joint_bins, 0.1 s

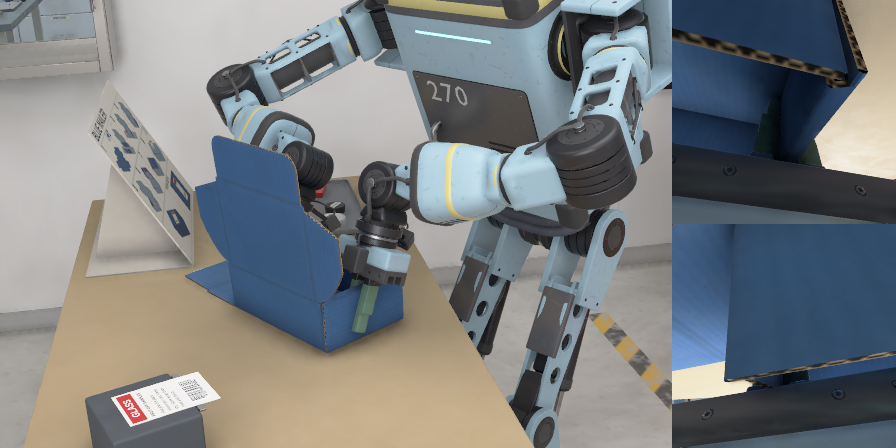R joints 88 31 -95 109 34 -77 87, 502 -98 822, 51 2 -86, -1 100 1, 2. L joints 96 34 -100 109 48 -75 84, 499 131 832, 38 2 -92, -1 100 1, 9. Torso joints 448. Base. Camera 1319 1111 1487, -59 -72 -36, -76 64 -5

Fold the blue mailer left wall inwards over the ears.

128 128 128 128 128 128 128 0 126 127 128 126 127 129 128 19 128 128 128 128
